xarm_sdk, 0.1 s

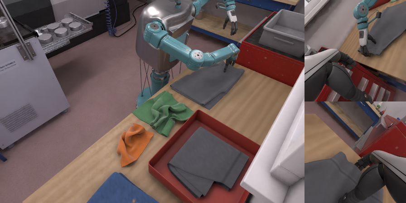R 503 143 16, 0 -1 -100, 6 100 -1, 85, tips 15 -3 125, 21 97 126, 4 97 126. L 372 333 183, 0 0 -100, -86 52 0, 83, tips 15 3 125, 21 -96 126, 4 -96 125. Base. Camera 748 -1087 867, -41 54 -74, 79 61 0
right.set_servo_cartesian([502.6, 142.5, 15.9, -179.6, 0.1, 176.8])
right.set_gripper_position(754)
right.move_thumb(14.8, -3.5, 124.8)
right.move_index(21.3, 96.6, 125.7)
right.move_middle(3.6, 96.8, 125.7)
left.set_servo_cartesian([372.1, 332.5, 182.5, 179.9, 0.0, -121.2])
left.set_gripper_position(739)
left.move_thumb(15.1, 2.8, 124.7)
left.move_index(21.1, -95.6, 125.5)
left.move_middle(3.9, -95.5, 125.4)
base.move(0.0, 0.0, 0.0)

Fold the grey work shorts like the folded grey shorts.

right.set_servo_cartesian([502.7, 137.7, 13.0, -180.2, 0.1, 176.8])
right.set_gripper_position(723)
right.move_thumb(14.8, -0.8, 125.2)
right.move_index(21.3, 94.7, 126.2)
right.move_middle(3.7, 93.7, 125.7)
left.set_servo_cartesian([372.3, 332.4, 182.6, 179.9, 0.0, -121.2])
left.set_gripper_position(734)
left.move_middle(4.0, -95.7, 125.4)
base.move(-0.1, 0.1, 0.0)
